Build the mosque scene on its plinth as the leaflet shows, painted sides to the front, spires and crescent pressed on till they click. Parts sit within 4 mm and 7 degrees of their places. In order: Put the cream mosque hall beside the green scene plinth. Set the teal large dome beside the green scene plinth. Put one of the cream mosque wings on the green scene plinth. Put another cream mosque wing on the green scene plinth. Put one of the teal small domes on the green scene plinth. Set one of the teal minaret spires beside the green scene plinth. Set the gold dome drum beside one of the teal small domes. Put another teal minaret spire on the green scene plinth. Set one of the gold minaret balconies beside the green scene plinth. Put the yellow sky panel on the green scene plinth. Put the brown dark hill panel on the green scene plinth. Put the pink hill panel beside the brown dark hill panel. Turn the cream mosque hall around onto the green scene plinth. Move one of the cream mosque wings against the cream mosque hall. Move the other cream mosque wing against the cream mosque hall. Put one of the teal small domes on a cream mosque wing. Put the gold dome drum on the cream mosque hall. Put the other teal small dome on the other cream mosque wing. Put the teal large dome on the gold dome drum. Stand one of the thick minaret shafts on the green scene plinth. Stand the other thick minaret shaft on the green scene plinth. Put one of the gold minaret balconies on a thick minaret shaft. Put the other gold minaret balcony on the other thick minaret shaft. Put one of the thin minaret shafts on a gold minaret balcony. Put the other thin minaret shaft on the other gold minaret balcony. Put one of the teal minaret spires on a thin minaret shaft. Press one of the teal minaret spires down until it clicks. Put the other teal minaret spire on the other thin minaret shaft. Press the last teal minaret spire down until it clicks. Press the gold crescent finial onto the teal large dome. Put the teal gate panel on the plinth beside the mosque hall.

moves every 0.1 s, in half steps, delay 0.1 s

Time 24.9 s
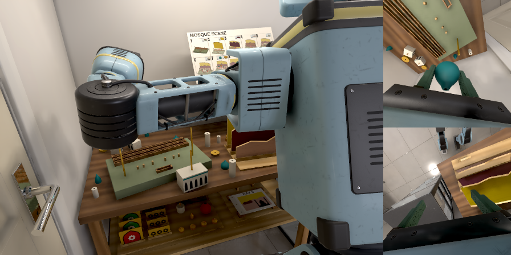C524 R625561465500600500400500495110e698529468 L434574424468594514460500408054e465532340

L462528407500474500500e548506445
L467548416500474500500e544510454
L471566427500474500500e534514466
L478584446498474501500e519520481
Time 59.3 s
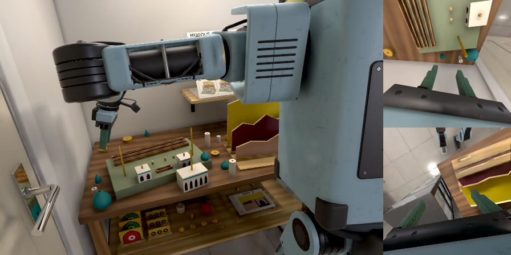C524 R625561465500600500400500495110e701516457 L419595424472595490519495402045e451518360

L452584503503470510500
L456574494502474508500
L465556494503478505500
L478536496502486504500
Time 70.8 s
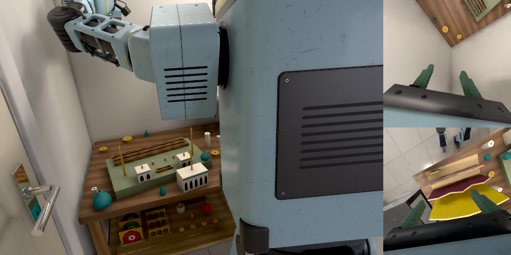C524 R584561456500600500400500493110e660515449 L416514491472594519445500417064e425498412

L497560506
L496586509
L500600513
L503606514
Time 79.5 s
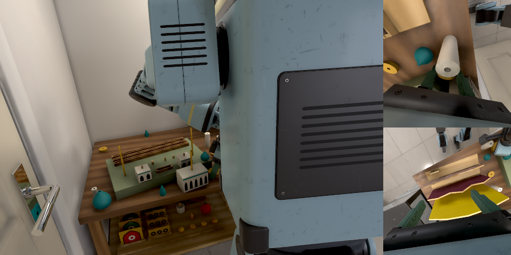C524 R584561455500600500400500493110e660515449 L514626427468594511468500405044e461547437

hold
L500500500500500500512
hold
hold
hold
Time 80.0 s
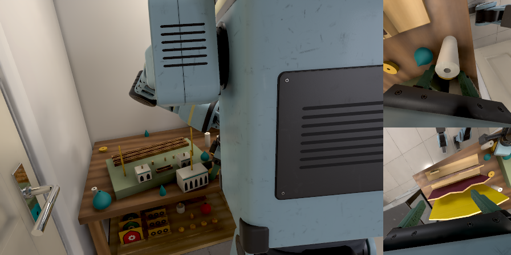C524 R584561455500600500400500493110e660515449 L514626427468594511468500405056e461547437

L500484500
L500456500500502500500
L497430506500506500500
L490412515500512500500
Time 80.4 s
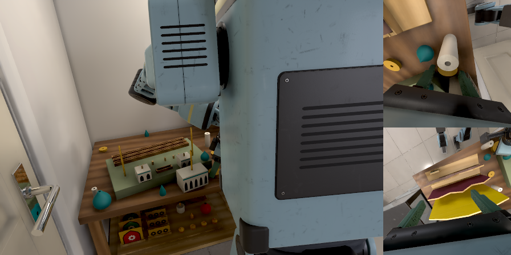C524 R584561455500600500400500493110e660515449 L514620427468594512467500406056e459543439

L477410530500516500500
L462420547500518500500
L447440562500518500500
L438460571500518500500
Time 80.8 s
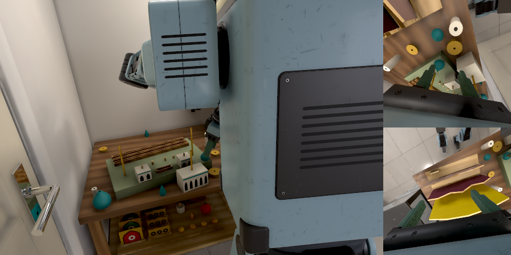C524 R584561455500600500400500493110e660515449 L508602435470594516456501410056e448527436

L434478576498518501500
L432490581501518502500e445460459
L430498582501518502500
L430502582500518500500
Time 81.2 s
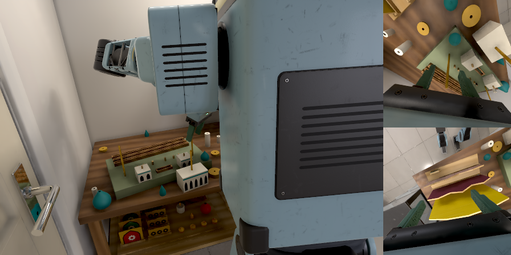C524 R584561455500600500400500493110e660515449 L493598451472594520444500417056e436519427

L429508580500518500500
L431510579502518499500
L431512579502518499500
L432514581500518500500
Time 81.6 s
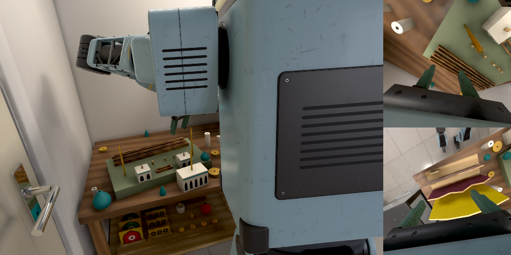C524 R584561455500600500400500493110e660515449 L478599469475594523433500425056e429517420

L434518580501520502500e495498494
L433522578501520502500
L432524577500518500500
L433526578502518499500
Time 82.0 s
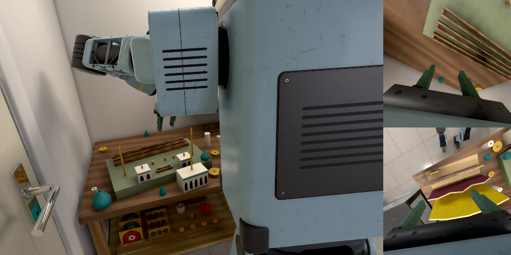C524 R584561455500600500400500493110e660515449 L463604486478594526423500436056e429518420

L435528577502518499500
L435530577500518500500
L437530574500518500484
L441528572501518502500
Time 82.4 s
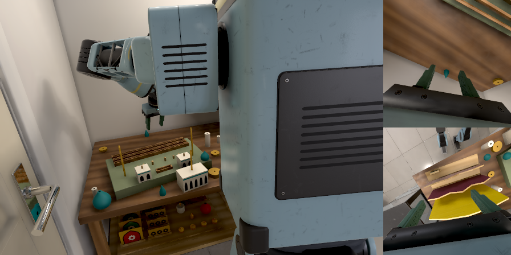C524 R584561455500600500400500493110e660515449 L448610503482594528416500446056e433523424

L447524562503516501500
L460520548502512499500
L476514531500508500500
hold
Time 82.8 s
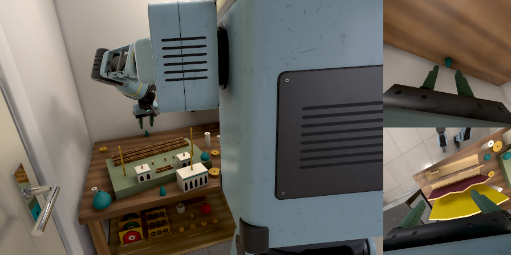C524 R584561455500600500400500493110e660515449 L438614515485594531410500455040e439529429

hold
L500500500
hold
hold
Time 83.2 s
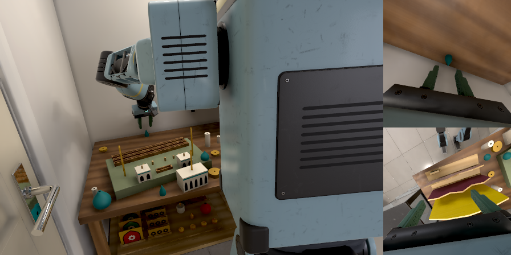C524 R584561455500600500400500493110e660515449 L437615516485594531410500456040e439530430

L501526502
L501550502
L500556500
L500540500
